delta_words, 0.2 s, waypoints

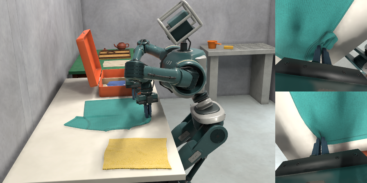R -40 673 1969, -1 100 1, -99 -1 -12, 4. L 37 671 1650, 4 99 -14, 93 1 36, 7. Base. Camera 688, -1 31 95, 100 3 0

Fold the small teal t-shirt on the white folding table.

R left 3 down 3 tipaway 0 open 2 L left 5 down 2 near 3 tipaway 0 open 1 B500500500
